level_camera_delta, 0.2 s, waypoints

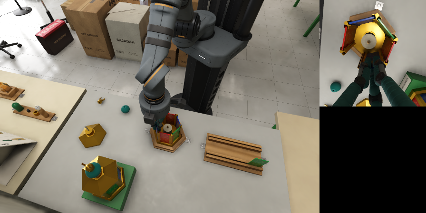R -24 610 317, 1 100 0, 70 -1 -71, 7. Base. Camera 718, -2 83 56, 100 2 0

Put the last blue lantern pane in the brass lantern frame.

R499506501500500500493 B500500500
